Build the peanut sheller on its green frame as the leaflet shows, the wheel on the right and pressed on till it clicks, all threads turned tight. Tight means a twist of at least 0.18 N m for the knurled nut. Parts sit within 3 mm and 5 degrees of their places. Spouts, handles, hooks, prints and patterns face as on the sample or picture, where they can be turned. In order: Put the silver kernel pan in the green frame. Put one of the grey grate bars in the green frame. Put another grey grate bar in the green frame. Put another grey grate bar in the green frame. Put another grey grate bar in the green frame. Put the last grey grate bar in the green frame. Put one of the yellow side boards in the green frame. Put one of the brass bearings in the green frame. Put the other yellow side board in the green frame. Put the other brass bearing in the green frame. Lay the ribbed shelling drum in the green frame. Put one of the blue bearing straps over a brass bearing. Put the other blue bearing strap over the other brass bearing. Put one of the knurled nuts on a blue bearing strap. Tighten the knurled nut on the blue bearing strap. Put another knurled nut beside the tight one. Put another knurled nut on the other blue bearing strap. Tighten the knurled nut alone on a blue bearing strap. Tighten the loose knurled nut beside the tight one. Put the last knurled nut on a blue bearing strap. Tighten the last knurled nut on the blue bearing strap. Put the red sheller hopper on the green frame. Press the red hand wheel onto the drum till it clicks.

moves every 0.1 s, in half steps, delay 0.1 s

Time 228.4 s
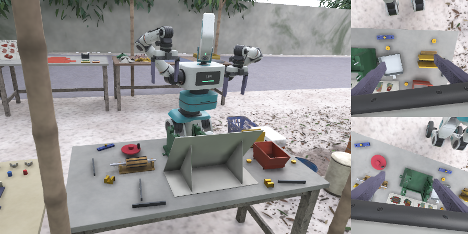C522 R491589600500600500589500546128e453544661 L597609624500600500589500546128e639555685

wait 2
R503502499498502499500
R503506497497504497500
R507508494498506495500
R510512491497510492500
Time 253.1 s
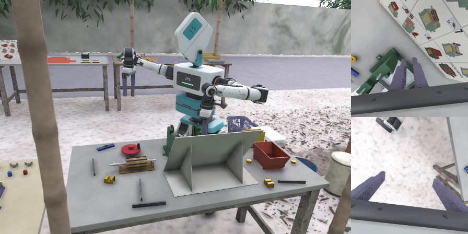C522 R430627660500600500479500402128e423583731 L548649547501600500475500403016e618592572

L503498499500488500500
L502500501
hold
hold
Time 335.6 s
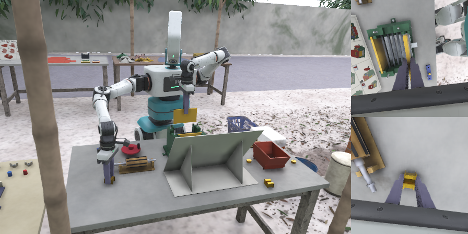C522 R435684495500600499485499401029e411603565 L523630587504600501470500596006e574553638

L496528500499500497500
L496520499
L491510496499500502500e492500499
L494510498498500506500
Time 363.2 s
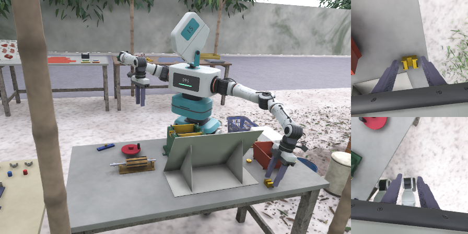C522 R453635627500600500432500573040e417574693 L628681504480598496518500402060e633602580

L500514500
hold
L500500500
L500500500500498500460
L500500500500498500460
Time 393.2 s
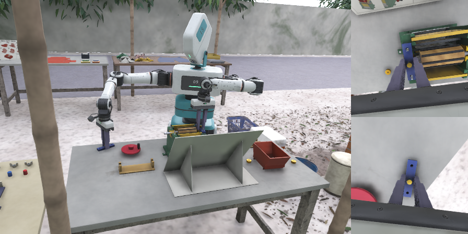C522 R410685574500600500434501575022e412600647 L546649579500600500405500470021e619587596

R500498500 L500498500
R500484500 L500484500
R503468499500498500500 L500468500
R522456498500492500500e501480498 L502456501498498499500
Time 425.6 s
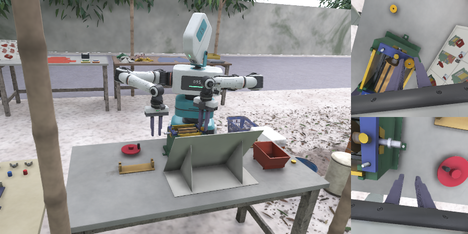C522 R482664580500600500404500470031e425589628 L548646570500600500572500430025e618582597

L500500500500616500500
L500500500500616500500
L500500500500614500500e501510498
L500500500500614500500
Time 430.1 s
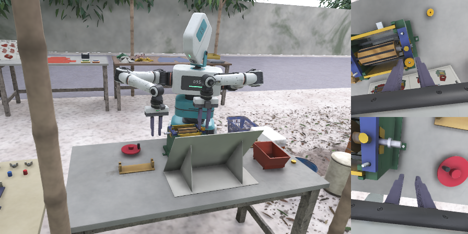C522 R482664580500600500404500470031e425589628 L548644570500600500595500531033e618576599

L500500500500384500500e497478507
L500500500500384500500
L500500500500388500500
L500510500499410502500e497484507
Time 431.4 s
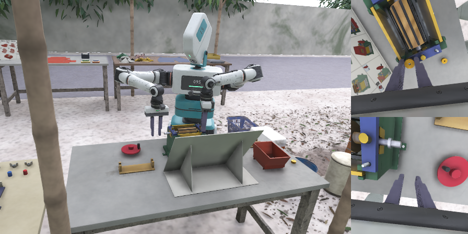C522 R482664580500600500404500470031e425589628 L548646570500600500505500600025e616569601

L500500500500596500500e505516493
L500500500500600500500
L500500500500600500500
L500500500500598500500e502516494
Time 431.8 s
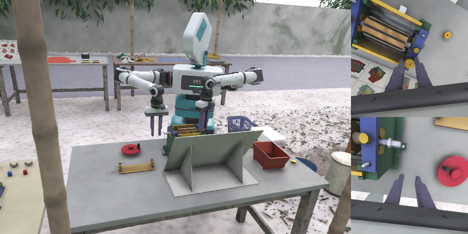C522 R482664580500600500404500470031e425589628 L548646570500600500570500571025e617573599

L500500500500598500500
L500500500500600500500
L500500500500600500500e501512496
L500500500500592500500
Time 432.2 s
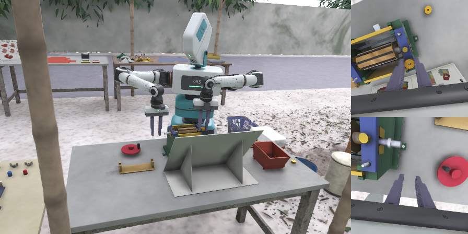C522 R482664580500600500404500470031e425589628 L548646570500600500600500502025e618578598

L500500500500558500500
hold
hold
L500500500500500500500
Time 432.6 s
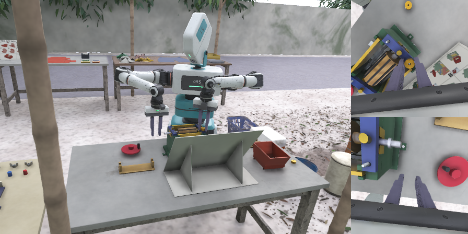C522 R482664580500600500404500470031e425589628 L548646570500600500595500468025e618579597

hold
L500500500500506500500
L500500500500542500500
L500500500500580500500e501508498
L500500500500596500500
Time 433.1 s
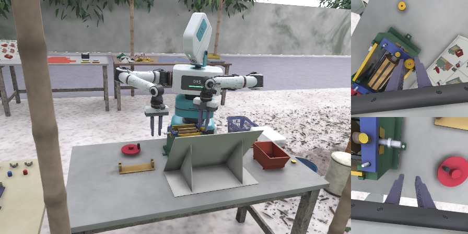C522 R482664580500600500404500470031e425589628 L548646570500600500585500447025e618580597

L500500500500600500500
L500500500500600500500e499508497
L500500500500600500500
L500500500500600500500
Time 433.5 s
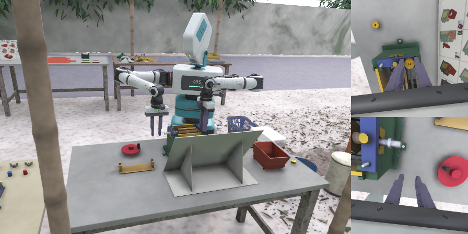C522 R482664580500600500404500470031e425589628 L548646570500600500525500403025e619582597

L500500500500600500500
L500500500500600500500e501508498
L500500500500592500500
L500500500500556500500
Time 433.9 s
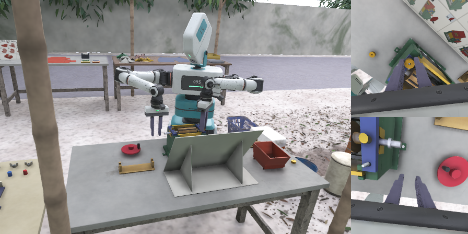C522 R482664580500600500404500470031e425589628 L548646570500600500451500413025e619585596

L500500500500520500500
hold
hold
L500500500500542500500
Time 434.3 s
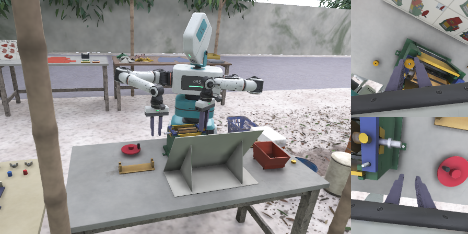C522 R482664580500600500404500470031e425589628 L548646570500600500437500422025e619586596

L500500500500584500500e500502500
L500500500500598500500
L500500500500600500500
L500500500500600500500
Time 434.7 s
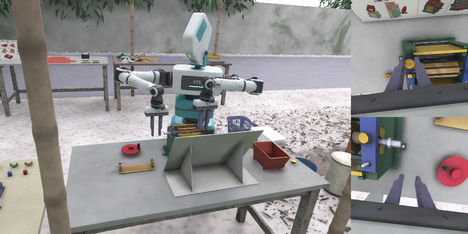C522 R482664580500600500404500470031e425589628 L548646570500600500404500472025e619587596

L500500500500600500500e503508499
L500500500500602500500
L500500500500604500500
L500500500500604500500e500504500
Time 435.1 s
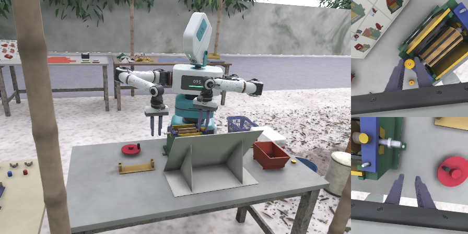C522 R482664580500600500404500470031e425589628 L548646570500600500410500545026e618589595

L500500500500596500500
L500500500500562500500
hold
hold
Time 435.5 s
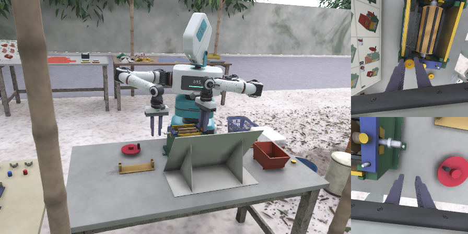C522 R482664580500600500404500470031e425589628 L548646570500600500446500584024e618590595

hold
L500500500500506500510
L500500500500506500508
hold
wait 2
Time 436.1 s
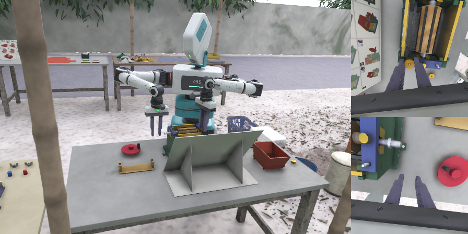C522 R482664580500600500404500470031e425589628 L548646570500600500447500585024e618590595

hold
R503500508500496500510 L500492500
R512500520500490500500 L500478500
R522500537499480502500 L502462501
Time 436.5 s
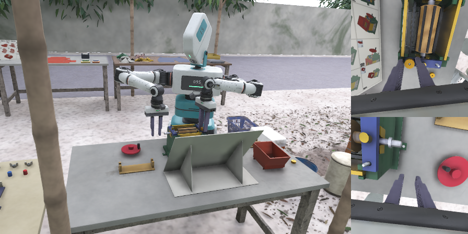C522 R483664581500600500405500469031e425589629 L548646570500600500448500586032e618590595

R533500556499470502500e499490504 L504450500500498500500
R547498571500458500500 L527462498500482500509
R559500578501450498500 L563488493500460500500
R570502578503446499500 L591510489500444500500e580502521
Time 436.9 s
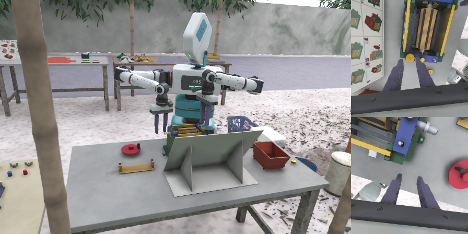C522 R490664593500600499414499448041e425588629 L551637570500600500443500582032e619586596

R579500572502442501500 L601518489500436500500e586506528
R584500566500440500500 L603520490500434500500e582514531
R588500555501438498500 L603520490502434501500e580514536
R595500542503436499500 L603520490502434501500e574512540
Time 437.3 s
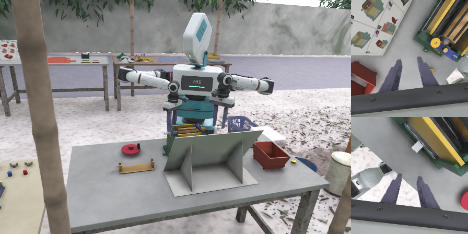C522 R507664609499600499445499416041e433586621 L572640568500600499412500548041e638588602

R600500531502434501500 L603522490501436498500e567514542
R602500519500436500500 L603522490501436498500e562514544
R605500507501438498500 L603520490501434498500e559512547
R605500495501440498500 L603520490501434498500
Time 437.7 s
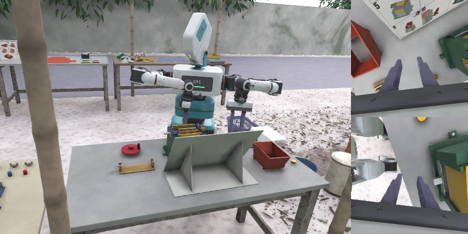C522 R528664617499600499492499400041e455584608 L596645566499600500400499499041e654591612

R604500481501442498500 L601520489500436500500
R602502472501444498500 L603520490500436500500
R600502467501448498500 L603520490501434498500
R587510466499456497500 L601520489501434498500
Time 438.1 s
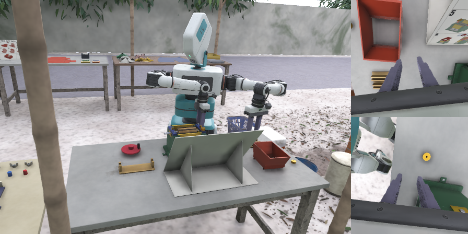C522 R552664614499600500537500407041e479587602 L619649564499600500413499450041e664595623

R564524470499466497500 L602520487499436497500
R537532478498480499500 L604520488499436497500e522504532
R515532489 L603520490500434500500e517504526
R501522496 L603520490500434500500e514504525
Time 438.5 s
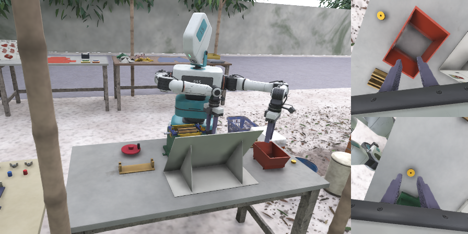C522 R567668609499600500560501420041e493592602 L642654562500600500449500414041e670597631

R498510499 L601524489499436497500
L601526489499436497500
L599532490500438500500
L585540491500446500500
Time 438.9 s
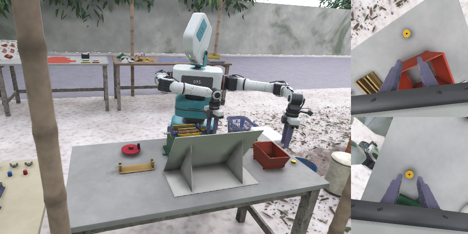C522 R567671608500600500560500420041e493593602 L665659560499600500498500400041e672598634

L563548493499460497500
L536546495499478497500
L514538497501492498500
L501524498
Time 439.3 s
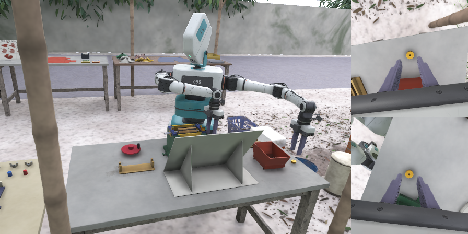C522 R567671608500600500560500420041e493593601 L680669559499600500529500404041e672601633

L498510499
L500502500498500499500
L500500500
hold
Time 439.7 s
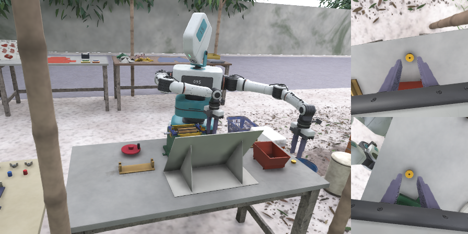C522 R567671608500600500560500420041e493593602 L680672558500600500530500405041e671602633

hold
hold
L498498499
hold
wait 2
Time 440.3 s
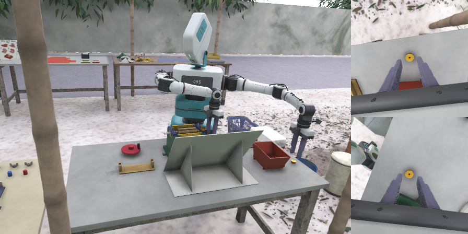C522 R567671608500600500560500420041e493593601 L680672558500600500530500405041e672602633

R500516500 L501514498
R500532500 L501530498
R500542500 L500542500
R500546500 L500546500
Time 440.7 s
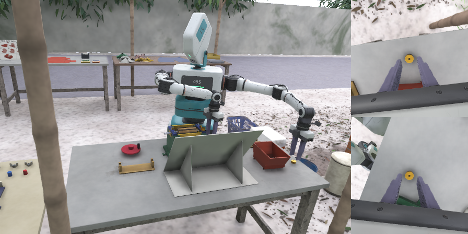C522 R567676608500600500560500420041e493595601 L680676558500600500530500405041e671603633

R498540499 L502540501e498506495
R498528499 L500528500e498502499
R500514500 L500512500
hold
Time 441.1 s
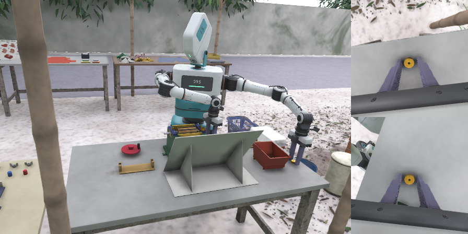C522 R567684608500600500560500420041e494599601 L680684558500600500530500405041e671605632

R500502500 L500500500
R500500500500500500460 L500500500500500500460
hold
hold
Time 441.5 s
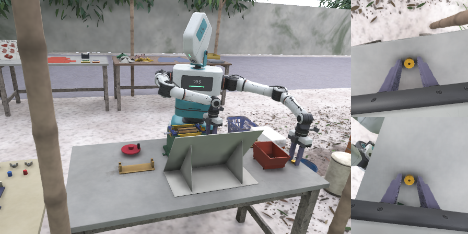C522 R567684608500600500560500420041e494600601 L680684558500600500530500405040e671605632

hold
hold
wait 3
R500484500
R498464499500498500500
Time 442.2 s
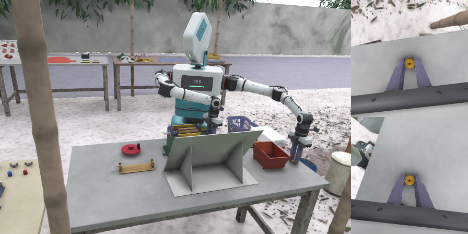C522 R567684608500600500560500420026e494600601 L680684558500600500530500405024e671605632

R490444492500492500500
R481426484500486500500
R469414475502480501500
R461408469502476501500
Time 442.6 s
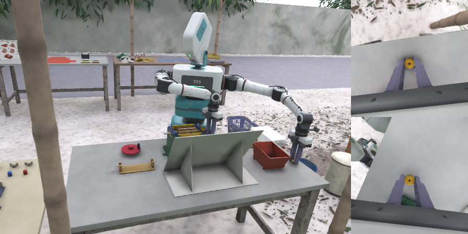C522 R565672606500600499565499424026e490593601 L680684558500600500530500405024e671605632

R460406467500474500500
R458408464499472502500
R455410461499468502500
R451416457500466500500
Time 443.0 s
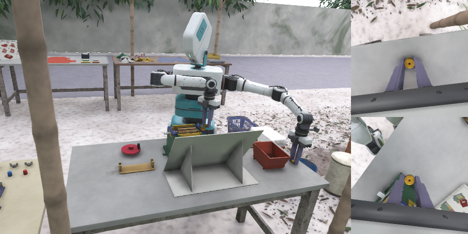C522 R556651599500600500579500439026e481584602 L680684558500600500530500405024e671605632

R439436448500460500500
R428458439501452503500
R421474434499446502500
R420486431499444502500
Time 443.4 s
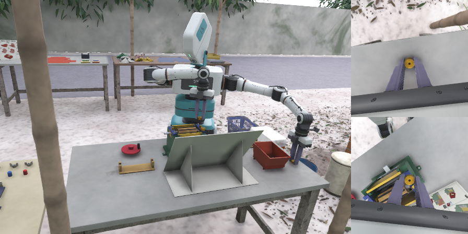C522 R542636587500600500594500466026e470581604 L680684558500600500530500405024e671605632

R418492431499442502500
R418492431500442500500
R418492431500444500500
R420496431497446501500
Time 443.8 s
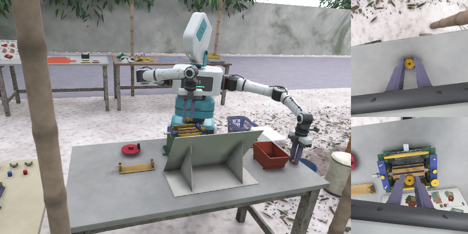C522 R524634571501600501600499509026e460584606 L680684558500600500530500405024e671605632

R436510444497454501500
R454522460499466502500
R477528478499482502500
R494528493
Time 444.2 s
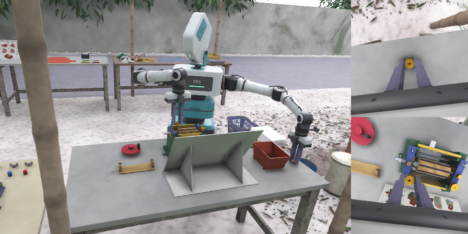C522 R510636559500600501591499542026e456586607 L680684558500600500530500405024e671605632

R500518500
hold
hold
R502500501
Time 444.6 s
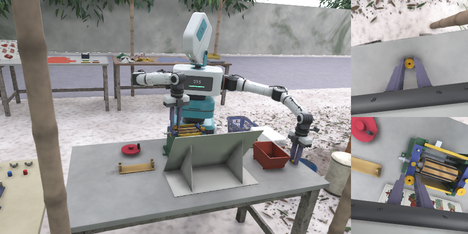C522 R509640558500600500590500544026e455588607 L680684558500600500530500405024e671605632

R502502501
R501506503
R499512502
R500516500
R500514500
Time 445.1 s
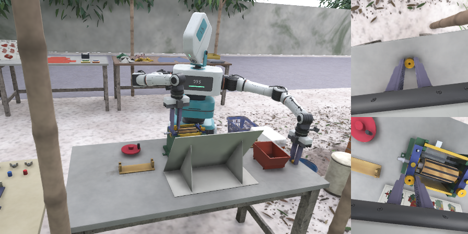C522 R509642558500600500590500544026e454589607 L680684558500600500530500405024e671605632

hold
R500502500
R500500500
hold
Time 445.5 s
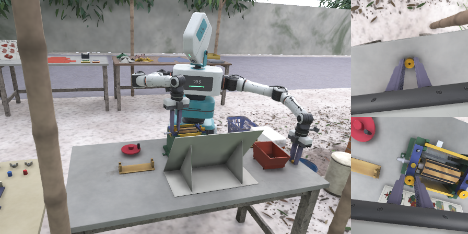C522 R509643558500600500590500544026e454590607 L680684558500600500530500405024e671605632

hold
R500500500
R500502500
R500506500
R500510500500508500500
R500508500500548500500e497496503
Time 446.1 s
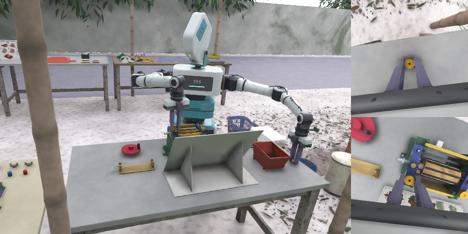C522 R509644558500600500590500543026e454590607 L680684558500600500530500405024e671605632

R500502500500590500500e499492502
R500502500500608500500
R500502500500610500500
R500502500500610500500
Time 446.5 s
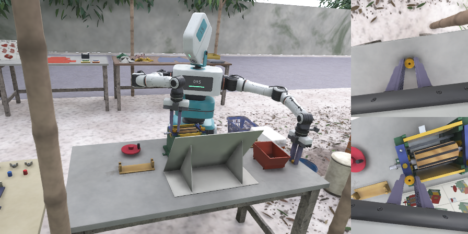C522 R509645558500600500597500478026e454590607 L680684558500600500530500405024e671605632

R502502501500612500500
R502502501500612500500
R502502501500610500500e499488504
R502502501500610500500
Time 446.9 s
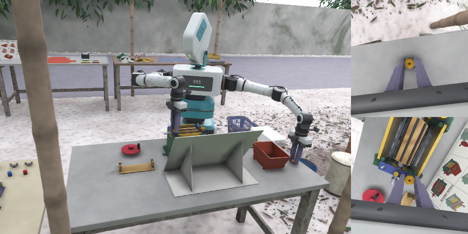C522 R509645558500600500547500412026e454589607 L680684558500600500530500405024e671605632

R502502501500612500500
R502502501500612500500
R503502499500612500500
R501502498500612500500
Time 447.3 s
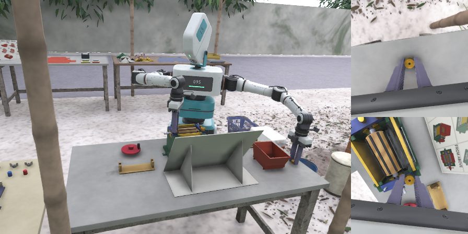C522 R509645558500600500464500407026e454587608 L680684558500600500530500405024e671606632

R501502498500610500500
R501502498500610500500
R501502498500612500500
R501502498500612500500
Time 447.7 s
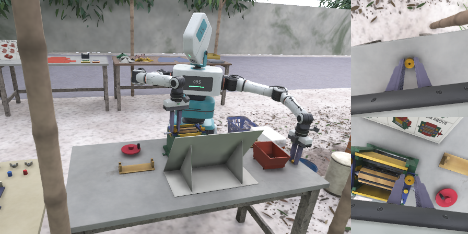C522 R509645558500600500406500466026e454586608 L680684558500600500530500405024e671606632

R501502498500612500500e501486503
R501502498500612500500
R501502498500612500500
R501502498500610500500
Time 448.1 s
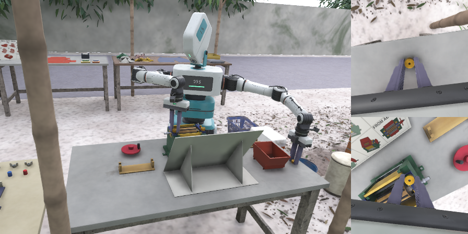C522 R509645558500600500413500549026e454583608 L680684558500600500530500405024e671605632

R500502500500610500500
R500502500500612500500
R500502500500612500500
R500502500500612500500
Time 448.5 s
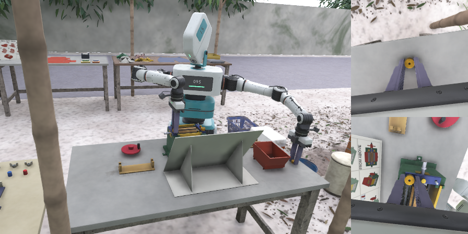C522 R509645558500600500480500598026e454581609 L680684558500600500530500405024e671605632

R500502500500604500500
R500502500500564500500
Re501492503
hold
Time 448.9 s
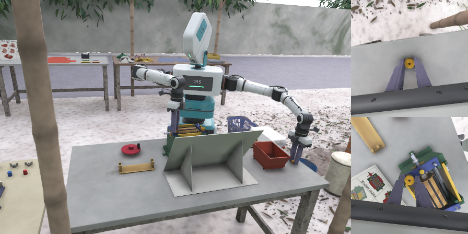C522 R509645558500600500539500592026e454579609 L680684558500600500530500405024e671605632

R500502500500500500500
hold
R500502500500500500510
R500502500500500500507
hold
